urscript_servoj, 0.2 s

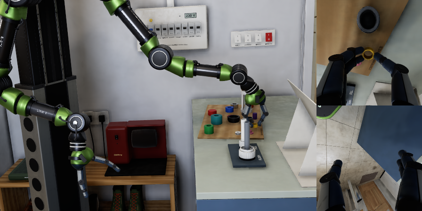R joints -25 -31 103 -17 -75 -21, 296 -145 834, 47 28 -83, 42 76 50, 126, tips 0 -75 146, 12 74 147, -12 74 147. L joints 25 29 53 -12 -43 -161, 636 501 921, 1 0 -100, 78 62 0, 21, tips 0 19 145, 12 -20 147, -12 -19 146. Torso joints 796. Base. Camera 1333 -1200 1500, -56 79 -26, 82 57 -5
servoj([-0.4440, -0.5426, 1.7991, -0.2988, -1.3003, -0.3711]) # right
rq_move(0) # right
set_thumb([0.000, -0.075, 0.146]) # right
set_index([0.012, 0.074, 0.147]) # right
set_middle([-0.012, 0.074, 0.147]) # right
servoj([0.4434, 0.5137, 0.9193, -0.2099, -0.7542, -2.8074]) # left
rq_move(213) # left
set_thumb([0.000, 0.019, 0.145]) # left
set_index([0.012, -0.020, 0.147]) # left
set_middle([-0.012, -0.019, 0.146]) # left
set_torso([0.796])
set_base([0.000, 0.000, 0.0000])

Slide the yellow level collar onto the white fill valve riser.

servoj([-0.4430, -0.5426, 1.7989, -0.2988, -1.2998, -0.3720]) # right
servoj([0.4002, 0.4807, 1.0939, -0.2577, -0.9152, -2.7268]) # left
rq_move(243) # left
set_thumb([0.000, 0.013, 0.144]) # left
set_index([0.012, -0.014, 0.145]) # left
set_middle([-0.012, -0.014, 0.145]) # left
set_base([0.000, 0.000, 0.0001])
